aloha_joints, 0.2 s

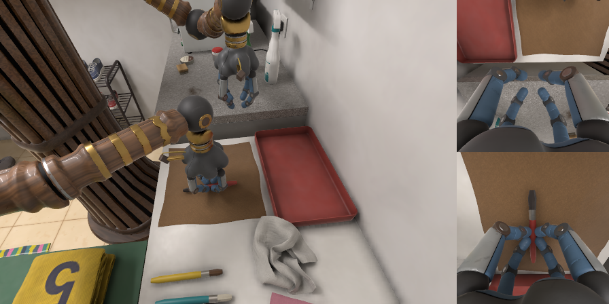R joints 41 57 -99 99 56 -87 -9, 623 -112 850, 0 0 -100, 34 94 0, 15, tips 0 -17 175, 18 1 176, 2 17 176, -17 -2 176. L joints 39 49 -71 108 52 -115 122, 637 138 1010, 0 0 -100, -36 -93 0, 39, tips 0 30 179, 29 0 179, 0 -29 178, -30 0 179. Torso joints 450. Base. Camera 834 -444 1419, -26 62 -74, 94 33 -5
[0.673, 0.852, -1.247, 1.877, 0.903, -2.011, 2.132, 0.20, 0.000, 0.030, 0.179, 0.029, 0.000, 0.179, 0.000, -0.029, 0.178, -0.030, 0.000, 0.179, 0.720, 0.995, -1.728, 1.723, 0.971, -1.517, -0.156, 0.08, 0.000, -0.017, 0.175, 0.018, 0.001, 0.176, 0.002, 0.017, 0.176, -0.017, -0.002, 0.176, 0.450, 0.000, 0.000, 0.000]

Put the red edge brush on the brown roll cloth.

[0.673, 0.851, -1.247, 1.877, 0.903, -2.011, 2.131, 0.20, 0.000, 0.029, 0.178, 0.030, 0.000, 0.178, 0.000, -0.030, 0.179, -0.030, 0.000, 0.178, 0.717, 0.987, -1.732, 1.713, 0.963, -1.511, -0.151, 0.00, 0.001, -0.013, 0.173, 0.009, 0.000, 0.171, 0.000, 0.009, 0.171, -0.009, 0.000, 0.171, 0.450, 0.000, 0.000, 0.000]
